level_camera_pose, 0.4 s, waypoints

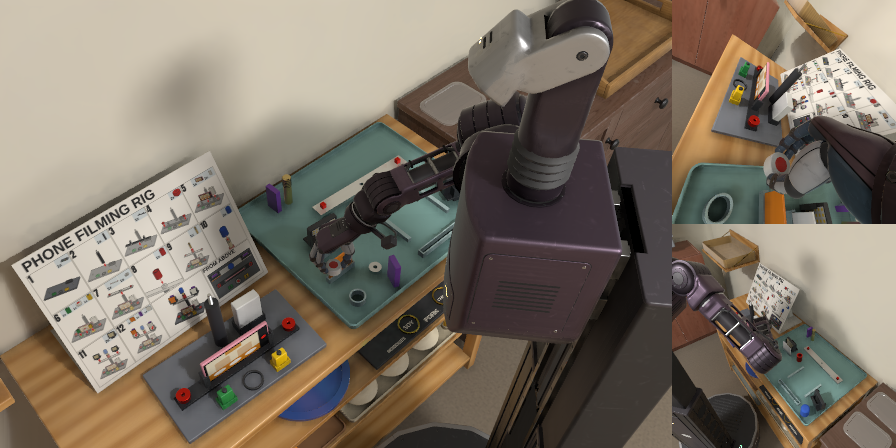R -14 1061 804, -1 100 0, -98 -1 -18, 24, tips 13 20 104, 20 56 105, 5 57 105, -8 36 47, -18 35 43. Base. Camera 1184, -1 76 65, 100 1 0
R496765451499600500402499482024t500500500i500500500m500500500r500500500l500500500 B500500500

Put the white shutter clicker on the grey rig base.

R480763431499600499420498440009t502517495i499490497m500492498
